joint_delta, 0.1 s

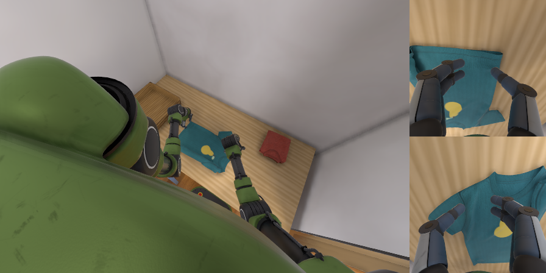R joints -43 12 74 -31 -59 -126, 483 89 72, 0 0 -100, -100 1 0, 46, tips 0 -32 145, 12 31 146, -12 31 146. L joints 35 4 84 27 -57 136, 486 455 73, 0 0 -100, 100 -1 0, 46, tips 0 32 145, 12 -31 146, -12 -31 146. Torso joints 774. Base. Camera 86 37 960, 38 25 -89, 55 -84 0

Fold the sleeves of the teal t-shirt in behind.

R500501496498503503501t500500500i500500500m500500500 L501501497502502498501t500500500i500499500m500500500 B500500500
